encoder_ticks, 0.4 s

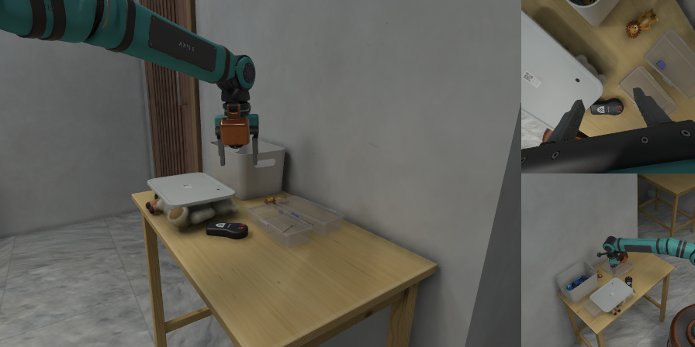R joints 35 9 94 -1 76 147, 627 -400 165, 1 -3 -100, -2 -100 3, 75. Base. Camera -204 -440 370, 96 -2 -28, -2 -100 1
2444,2153,3113,2033,2909,3717,75,0,0,2048

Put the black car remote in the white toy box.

2483,2080,3275,2043,2833,3786,75,0,0,2048
